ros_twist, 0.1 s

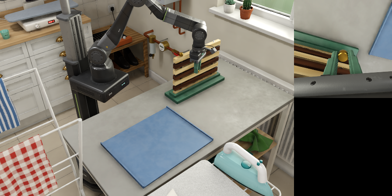R 620 180 228, 0 -1 -100, 6 -100 1, 21. Base. Camera 1261 -1156 1146, -48 64 -60, 82 57 -4

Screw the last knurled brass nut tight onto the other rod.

twist: {linear: {x: -0.020, y: 0.201, z: 0.114}, angular: {x: 0.02, y: 0.01, z: 0.48}}
gripper: {position: 0.000}
cmd_vel: {linear: {x: 0.000, y: 0.000}, angular: {z: 0.00}}
